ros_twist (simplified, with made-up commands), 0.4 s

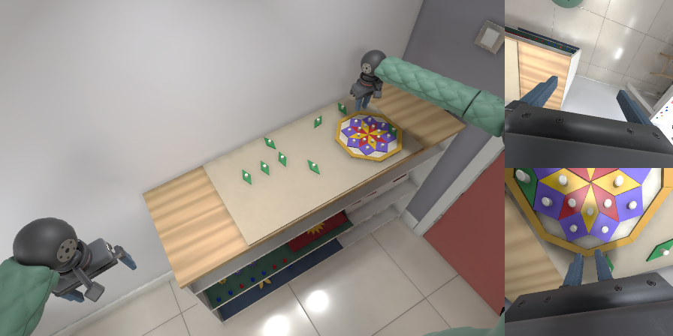R 833 -641 70, 0 1 -100, 19 98 1, 23. L 627 395 324, 0 0 -100, 0 100 0, 110. Base. Camera 263 186 990, 51 -26 -82, -55 -83 -8

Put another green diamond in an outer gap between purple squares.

right_twist: {linear: {x: 0.169, y: 0.047, z: -0.046}, angular: {x: -0.01, y: 0.02, z: -0.13}}
right_gripper: {position: 0.023}
left_twist: {linear: {x: 0.000, y: 0.003, z: -0.001}, angular: {x: 0.00, y: 0.00, z: 0.00}}
left_gripper: {position: 0.110}
cmd_vel: {linear: {x: 0.000, y: 0.000}, angular: {z: 0.000}}
